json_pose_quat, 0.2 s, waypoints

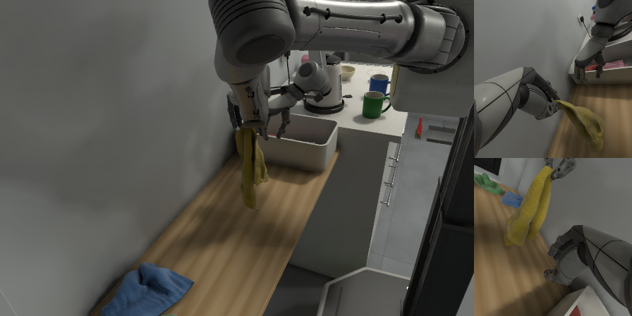R 479 -29 203, 13 11 -99, 77 61 17, 32, tips 15 27 134, 25 74 135, 6 75 136, -11 75 131. L 505 151 331, 11 -13 -98, -63 75 -18, 0, tips 18 -47 132, 25 -62 136, 6 -60 134, -11 -55 131. Camera 139 1014 818, 35 -77 -54, -92 -38 -6
{"right": {"position": [0.479, -0.029, 0.203], "rotation": [0.036, 0.434, 0.897, 0.077], "gripper": 0.032, "thumb": [0.015, 0.027, 0.134], "index": [0.025, 0.074, 0.135], "middle": [0.006, 0.075, 0.136], "ring": [-0.011, 0.075, 0.131]}, "left": {"position": [0.505, 0.151, 0.331], "rotation": [0.031, -0.340, 0.936, -0.083], "gripper": 0.000, "thumb": [0.018, -0.047, 0.132], "index": [0.025, -0.062, 0.136], "middle": [0.006, -0.060, 0.134], "ring": [-0.011, -0.055, 0.131]}}

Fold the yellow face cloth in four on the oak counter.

{"right": {"position": [0.480, -0.029, 0.203], "gripper": 0.031, "index": [0.025, 0.075, 0.135]}, "left": {"position": [0.505, 0.150, 0.331], "rotation": [0.028, -0.335, 0.938, -0.081], "thumb": [0.021, -0.073, 0.118], "index": [0.021, -0.042, 0.127], "middle": [0.006, -0.052, 0.130]}}
